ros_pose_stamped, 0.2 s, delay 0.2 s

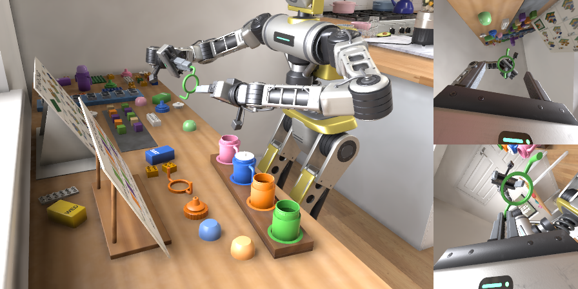R 396 -123 249, -31 95 -1, -51 -17 -84, 6. L 380 34 196, 24 -95 -22, 89 11 45, 84. Base. Camera 821 1077 543, -37 -83 -42, -92 40 1
right_pose: {position: {x: 0.3956, y: -0.1232, z: 0.2495}, orientation: {x: -0.705, y: 0.092, z: 0.300, w: 0.636}}
right_gripper: {position: 0.0064}
left_pose: {position: {x: 0.3801, y: 0.0343, z: 0.1957}, orientation: {x: 0.614, y: 0.484, z: -0.257, w: 0.568}}
left_gripper: {position: 0.0835}
base: {forward: 0.0000, left: 0.0000, turn_left: 0.000}

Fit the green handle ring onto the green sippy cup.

right_pose: {position: {x: 0.3956, y: -0.1200, z: 0.2504}, orientation: {x: -0.700, y: 0.091, z: 0.302, w: 0.641}}
right_gripper: {position: 0.0004}
left_pose: {position: {x: 0.3807, y: -0.0303, z: 0.2006}, orientation: {x: 0.511, y: 0.488, z: -0.311, w: 0.635}}
